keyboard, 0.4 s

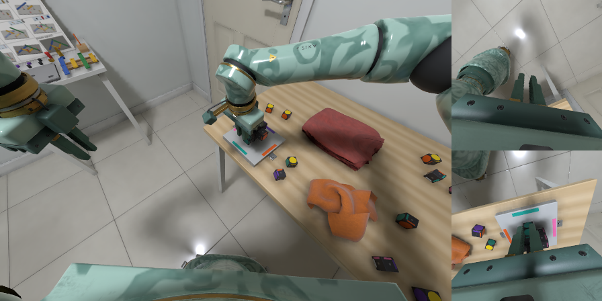R 53 359 306, 13 99 11, -64 0 77, 12. L -299 265 180, 0 100 -1, 13 1 99, 12. Base. Head 3 56. Camera 448, 0 83 56, 100 0 0

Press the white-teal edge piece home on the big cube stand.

R> d2 f38 w2
